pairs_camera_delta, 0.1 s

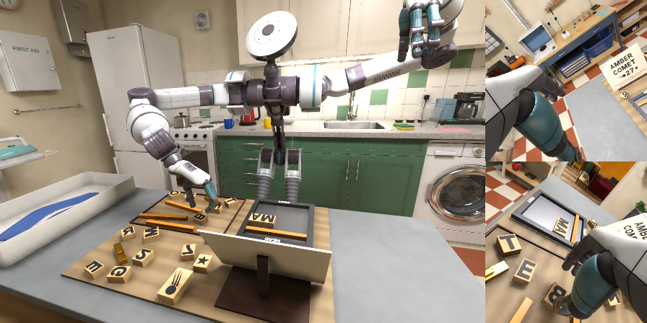R -146 152 795, 8 95 31, 91 6 -41, 52, tips 21 22 153, 30 94 155, 5 94 155. L 440 -283 587, 5 95 32, 31 -32 89, 119, tips 21 14 152, 30 -130 154, 6 -130 154. Base. Camera 1288, -5 -95 -32

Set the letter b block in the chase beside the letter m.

R: position x=-7 y=+11 z=+5 rotation rx=+0.3 ry=+7.8 rz=+2.7 grip=+1 thumb thumb_x=+0 thumb_y=+0 thumb_z=+0 index index_x=+0 index_y=+0 index_z=+0 middle middle_x=+0 middle_y=+0 middle_z=+0 | L: position x=+1 y=+0 z=+0 rotation rx=+0.0 ry=+0.0 rz=-0.1 | base forward=+0 left=+0 turn_left=+0.0
